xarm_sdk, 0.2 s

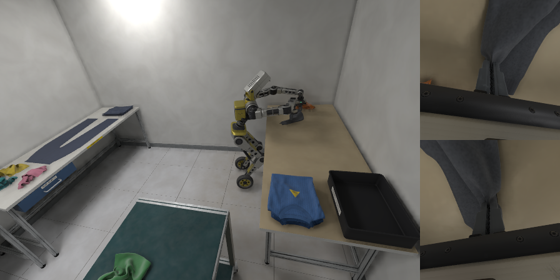R 475 -19 854, 0 0 -100, 43 -90 0, 3. L 633 167 855, 10 -2 -99, -98 18 -11, 4. Base. Camera -172 -1970 1913, -11 84 -54, 99 5 -13
right.set_servo_cartesian([475.1, -19.4, 853.5, 179.9, 0.1, 25.7])
right.set_gripper_position(26)
left.set_servo_cartesian([632.7, 166.6, 855.0, -173.8, -0.2, -100.7])
left.set_gripper_position(30)
base.move(0.0, 0.0, 0.0)

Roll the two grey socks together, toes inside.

right.set_servo_cartesian([466.9, -12.8, 846.7, 179.9, 0.1, 25.7])
right.set_gripper_position(28)
left.set_servo_cartesian([625.5, 173.2, 848.5, -175.9, -0.1, -100.7])
left.set_gripper_position(29)
